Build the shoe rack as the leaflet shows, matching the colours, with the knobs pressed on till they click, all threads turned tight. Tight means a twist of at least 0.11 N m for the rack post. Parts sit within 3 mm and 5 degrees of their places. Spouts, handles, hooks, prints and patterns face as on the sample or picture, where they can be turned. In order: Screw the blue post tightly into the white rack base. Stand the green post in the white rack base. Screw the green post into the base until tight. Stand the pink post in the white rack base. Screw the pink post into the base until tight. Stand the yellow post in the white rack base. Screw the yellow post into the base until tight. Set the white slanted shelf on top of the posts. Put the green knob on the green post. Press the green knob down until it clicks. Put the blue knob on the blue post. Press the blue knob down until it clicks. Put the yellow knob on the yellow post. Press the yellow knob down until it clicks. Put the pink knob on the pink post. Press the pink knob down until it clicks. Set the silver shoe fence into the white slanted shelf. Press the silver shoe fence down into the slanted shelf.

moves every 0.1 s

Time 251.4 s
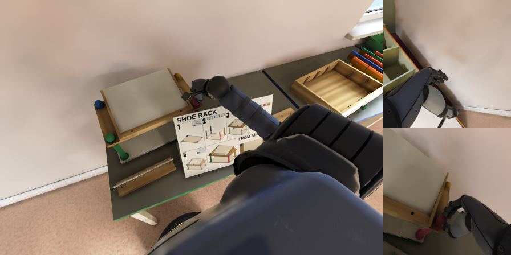C556 R505637379495599515466484593011t514536622i524561625m506563624r490540563l479540557e578614304 L339614221447576538563565456078t515499624i521407626m504407625r488406622l472405607e400541137 E460556

hold
hold
R500517502
R500508502t502497501i500503500m500501501r500500501l500500501
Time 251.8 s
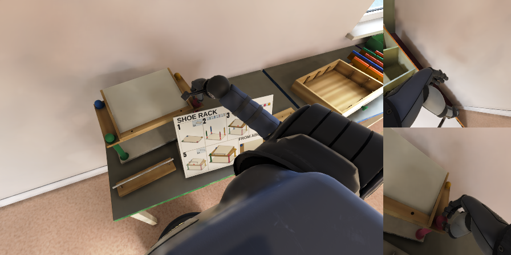C556 R505636378496599513466486593011t514535622i524560625m506563624r490540563l479540557e579614303 L339614220448576538563565456078t515499624i521407626m504407625r488406622l472405607e400541136 E460556

R500503502t501488502i500510500m500508502r500500502
R500500501t501482502i501516501m500514502l500500502
R500499500t501481502i500513500r500500502
hold
